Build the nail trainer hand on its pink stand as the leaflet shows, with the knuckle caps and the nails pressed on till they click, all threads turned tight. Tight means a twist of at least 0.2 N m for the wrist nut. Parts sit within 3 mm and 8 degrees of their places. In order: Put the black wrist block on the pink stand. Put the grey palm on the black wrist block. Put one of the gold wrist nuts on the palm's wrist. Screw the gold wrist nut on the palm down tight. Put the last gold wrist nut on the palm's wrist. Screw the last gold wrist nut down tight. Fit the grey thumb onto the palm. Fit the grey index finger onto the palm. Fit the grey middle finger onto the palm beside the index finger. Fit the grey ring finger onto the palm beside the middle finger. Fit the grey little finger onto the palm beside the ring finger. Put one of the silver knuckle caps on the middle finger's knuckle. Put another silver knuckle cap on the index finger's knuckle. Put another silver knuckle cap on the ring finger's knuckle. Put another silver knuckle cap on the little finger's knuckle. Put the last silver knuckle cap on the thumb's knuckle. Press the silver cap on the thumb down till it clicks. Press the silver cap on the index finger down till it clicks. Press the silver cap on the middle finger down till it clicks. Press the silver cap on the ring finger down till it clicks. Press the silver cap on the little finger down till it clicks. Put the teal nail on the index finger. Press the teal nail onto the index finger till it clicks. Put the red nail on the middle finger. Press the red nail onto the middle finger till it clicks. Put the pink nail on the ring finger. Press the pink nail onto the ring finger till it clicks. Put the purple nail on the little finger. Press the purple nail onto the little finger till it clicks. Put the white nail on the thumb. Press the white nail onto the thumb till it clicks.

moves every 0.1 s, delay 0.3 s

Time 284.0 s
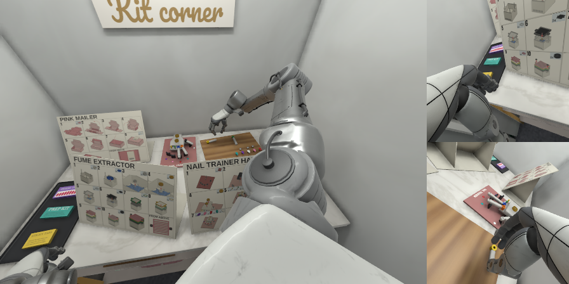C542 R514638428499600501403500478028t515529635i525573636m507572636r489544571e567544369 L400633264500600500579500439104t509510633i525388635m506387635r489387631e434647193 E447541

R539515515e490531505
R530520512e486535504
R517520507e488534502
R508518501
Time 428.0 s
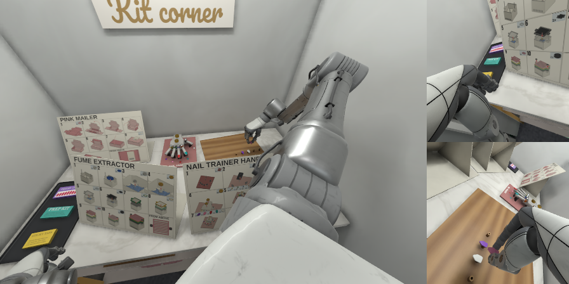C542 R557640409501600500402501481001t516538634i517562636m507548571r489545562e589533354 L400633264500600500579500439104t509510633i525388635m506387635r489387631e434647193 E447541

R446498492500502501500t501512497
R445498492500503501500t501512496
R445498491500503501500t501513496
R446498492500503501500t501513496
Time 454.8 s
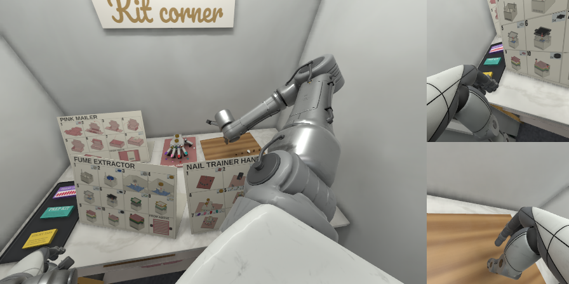C542 R527637408499600500553500585014t515530634i516573636m507547580r490543571e582536360 L400633264500600500579500439104t509510633i525388635m506387635r489387631e434647193 E447541

R534501495500519500500
R533502494500519499500
R532503495500519499500
R531507495500519500500
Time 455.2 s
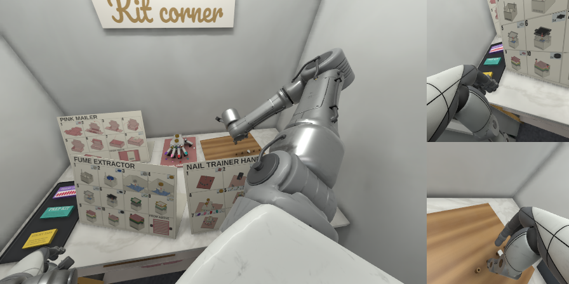C542 R542638407499600500574500567014t515530634i516573636m507547580r490543571e585532357 L400633264500600500579500439104t509510633i525388635m506387635r489387631e434647193 E447541

R530511495499519500500
R525515495499518499500
R516516496500515499500
R508514497500510499500
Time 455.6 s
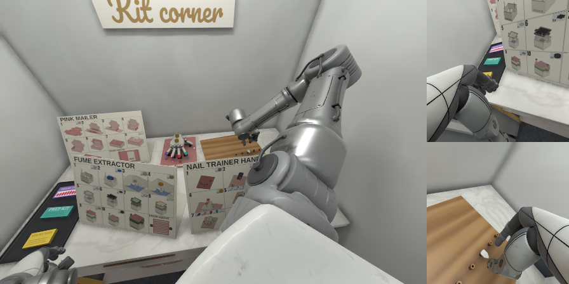C542 R555641405499600500590500544014t515530634i516573636m507547580r490543571e586530356 L400633264500600500579500439104t509510633i525388635m506387635r489387631e434647193 E447541

hold
R501501498500501500500
hold
hold
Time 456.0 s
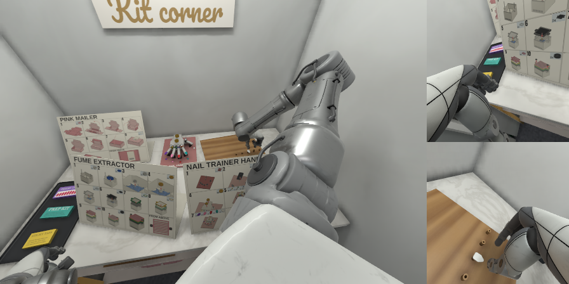C542 R561647404500600500597500526014t515530634i516573636m507547580r490543571e585534357 L400633264500600500579500439104t509510633i525388635m506387635r489387631e434647193 E447541

R498502502
R496506506
R495511507501500500500
R495515507
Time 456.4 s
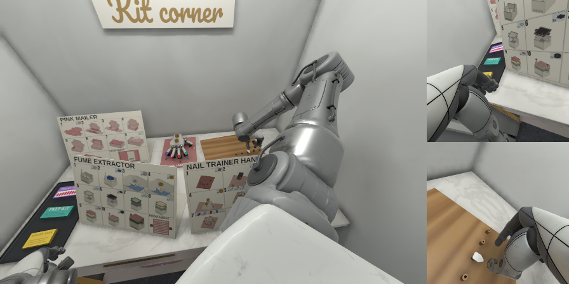C542 R561647404500600500597500526014t515530634i516573636m507547580r490543571e585534358 L400633264500600500579500439104t509510633i525388635m506387635r489387631e434647193 E447541

R497517503
R499515500
R501512499
R500508499
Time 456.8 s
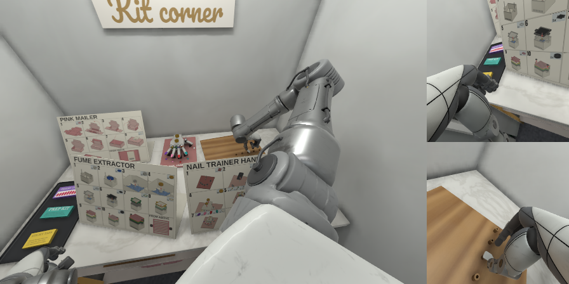C542 R559653407500600500597500526014t515530634i516573636m507547580r490543571e583539360 L400633264500600500579500439104t509510633i525388635m506387635r489387631e434647193 E447541

R500503498
R500500498
hold
hold
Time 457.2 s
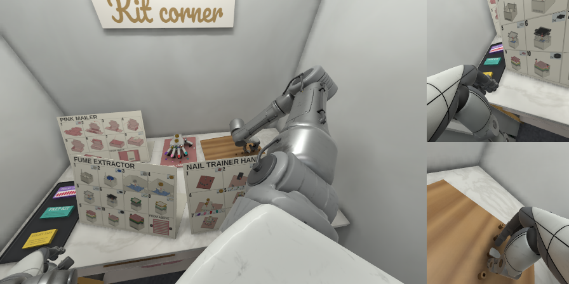C542 R559658407500600500597500526014t515530634i516573636m507547580r490543571e582544361 L400633264500600500579500439104t509510633i525388635m506387635r489387631e434647193 E447541

Rt500502500i500498500
Rt501504500i500496500
hold
Rt500503500i500496500
Rt500503500i500496500
Ri500496500
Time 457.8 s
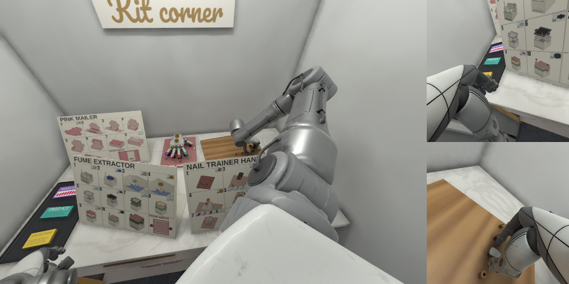C542 R559658407500600500597500526011t516532634i516571636m507547580r490543571e582544361 L400633264500600500579500439104t509510633i525388635m506387635r489387631e434647193 E447541

Rt500503500i500496500
Rt501503500i501496500
Rt500501500i501495500
Rt500502500i500497499
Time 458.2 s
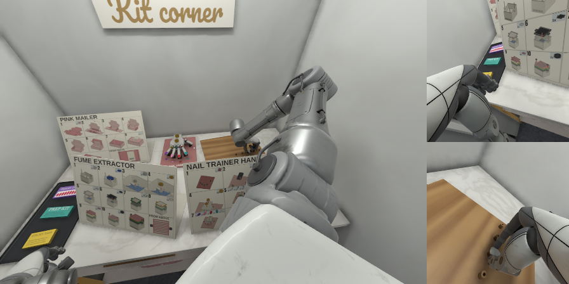C542 R559658407500600500597500526005t516535634i517566636m507547580r490543571e582544361 L400633264500600500579500439104t509510633i525388635m506387635r489387631e434647193 E447541

Rt501506498i501493497m500500498r500501498
R500499499t502511497i501490496m500500496r500500497
R500495499t502512496r500500497
R500488499i502490497m500500497r500500497
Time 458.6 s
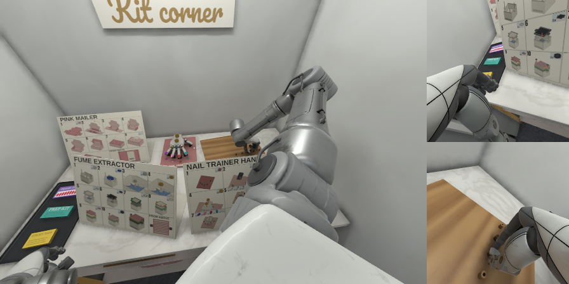C542 R559658407500600500597500526004t516535635i517564636m507547580r490543571e582544361 L400633264500600500579500439104t509510633i525388635m506387635r489387631e434647193 E447541

R499478499t501511497i502489497m500500497r500500497
R496468499t501510497m500500497r500500497
R486463500t501510497m500500497r500500497
R472464502t501510497m500500497r500501497
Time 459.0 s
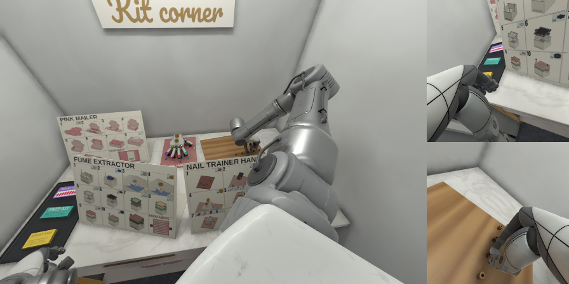C542 R559655407500600500597500526002t516537634i517564635m507547576r489544567e582542361 L400633264500600500579500439104t509510633i525388635m506387635r489387631e434647193 E447541

R459472504
R452482506t501511497m500500497r500501498
R448490506499497500500e475517517
R447495505500492500500t501511497m500500497r500501498e473519517
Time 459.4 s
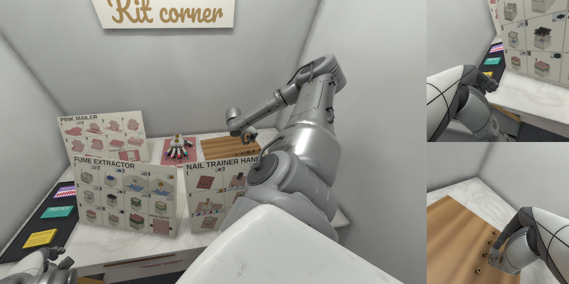C542 R551641409500600501597500526002t516537634i517564636m507548572r489544563e583536359 L400633264500600500579500439104t509510633i525388635m506387635r489387631e434647193 E447541

R446497505500487500500
R447499505500484500500t501511497m500501498r499501499
R446499506501483500500
R447499505501483500500
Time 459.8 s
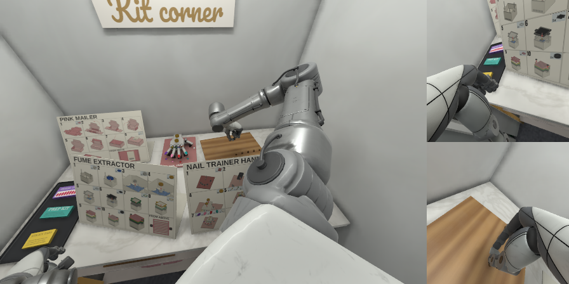C542 R529637411500600500594500533003t516537634i517564636m507548569r489545561e575542365 L400633264500600500579500439104t509510633i525388635m506387635r489387631e434647193 E447541

R447499505501483501500
R447499505500483501500
R448500505500483500500e467513508
R448502505501483500500
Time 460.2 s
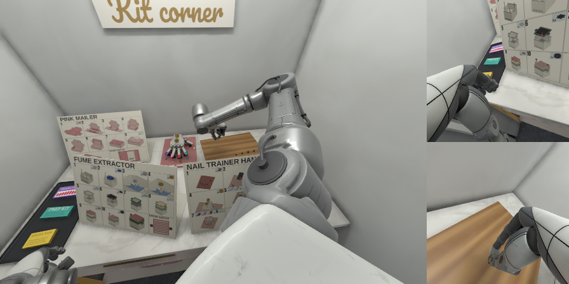C542 R507637414501600500583500555003t516537634i517564636m507549568r489546561e563551371 L400633264500600500579500439104t509510633i525388635m506387635r489387631e435647193 E447541

R451506505501483501500
R456511504501485501500
R468513503501488501500
R481515501501491501500
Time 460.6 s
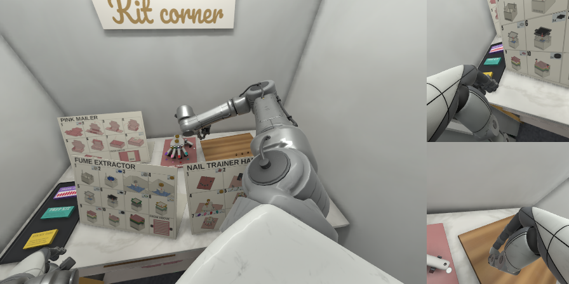C542 R485639417501600500567500574003t516537634i517564636m507549568r488546561e550558374 L400634264500600500579500439104t509510633i525388635m506387635r489387631e435647192 E447541

R492512500501494501500
hold
hold
R501499498
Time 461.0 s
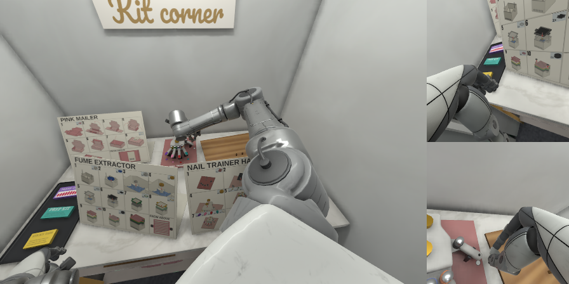C542 R473645418501600500555500584003t516537634i517564636m507549568r488546561e541564375 L401634264500600500579500439104t509510633i525388635m506387635r489387631e436647192 E447541

hold
hold
R499502500500501500500
R497506502500502500500
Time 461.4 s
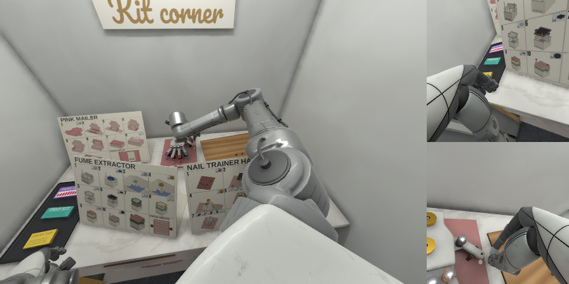C542 R472646418500600500554500584003t516537634i517564636m507549568r488546561e540565375 L400634264500600500579500439104t509510633i525388635m506387635r489387631e435647192 E447541

R496508503500503500500
R497508503
R498506501500501500500
R500505499
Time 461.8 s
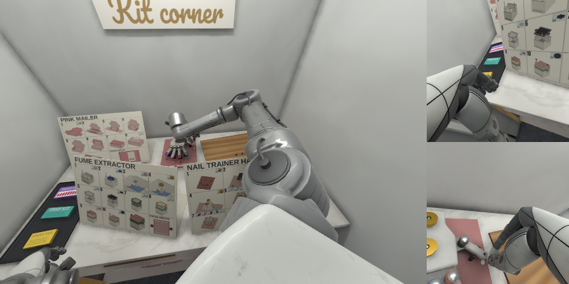C542 R472648419500600500555500583003t516537634i517564636m507549568r488546561e539566375 L400634264500600500579500439104t509510633i525388635m506387635r489387631e435647192 E447541

R501505499
R500505499
R500504498
hold
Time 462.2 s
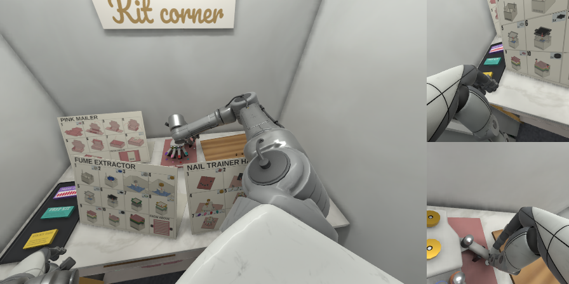C542 R471651420500600500556500583003t516537634i517564636m507549568r488546561e537569374 L400634264500600500579500439104t509510633i525388635m506387635r489387631e435647192 E447541

hold
R500499499
hold
R500499499
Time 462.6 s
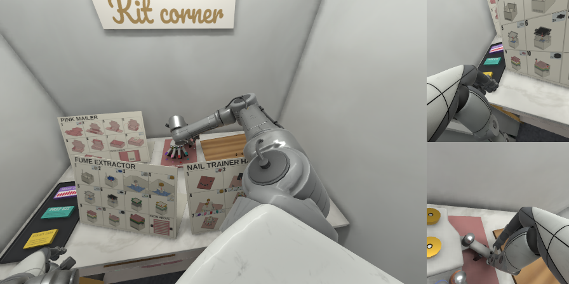C542 R471652420500600500556500583003t516537634i517563636m507549568r488546561e536570374 L400634264500600500579500439104t509510633i525388635m506387635r489387631e435647192 E447541

R500496499
R500492499e497493502
R500487498e499491502
R501484497
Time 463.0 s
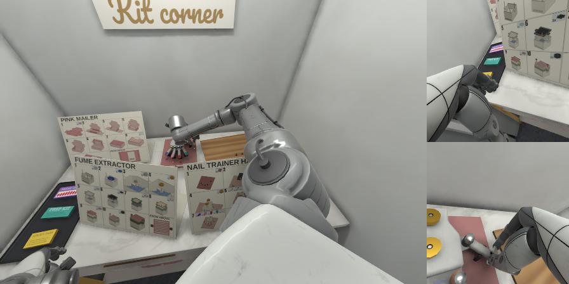C542 R471652420500600500556500583003t516537634i517563636m507549568r488546561e536570375 L400634264500600500579500439104t509510633i525388635m506387635r489387631e435647192 E447541

R504486495
R507491491
R506495493
hold
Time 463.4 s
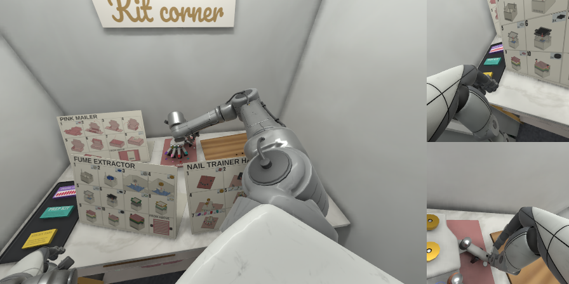C542 R471646420500600500556500583003t516537634i517563636m507549568r488546561e537565375 L400633264500600500579500439104t509510633i525388635m506387635r489387631e435647193 E447541

hold
hold
R497501500498500494500t503511496r500501500
R495503501495499489500
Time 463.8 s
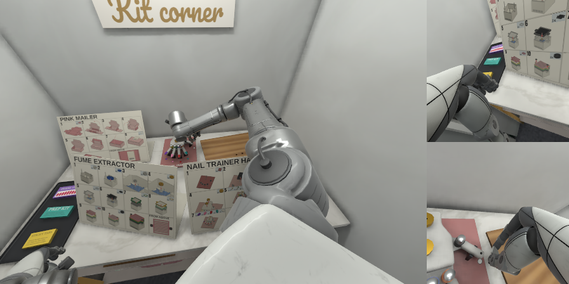C542 R473645418500600500556500583003t516537634i517563636m507549568r488546561e540564375 L400633264500600500579500439104t509510633i525388635m506387635r489387631e435647193 E447541

R492504502493499486500
R492504503494499486500t503511497
R493505502494499486500
R495505501494499487500t503511497
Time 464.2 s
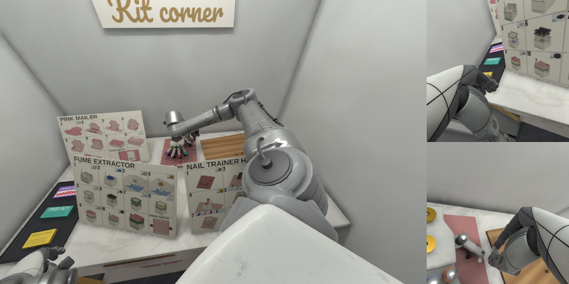C542 R472646419510599495556499583003t516537634i517564636m507549568r488547560e535565375 L400633264500600500579500439104t509510633i525388635m506387635r489387631e435647193 E447541

R497504500497499492500t503511497
R499504499t503511497
R501505499t503511497
R501505498t504511497
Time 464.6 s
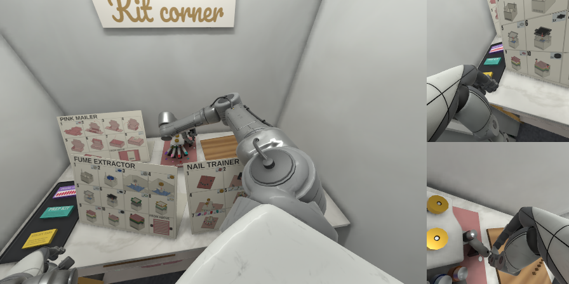C542 R470649419529595486554496584003t516537634i517564636m507549568r488547561e521569374 L401633264500600500579500439104t509510633i525388635m506387635r489387631e435647193 E447541

R500503498t504511497
Rt504511497
Rt504511497
Rt504511497
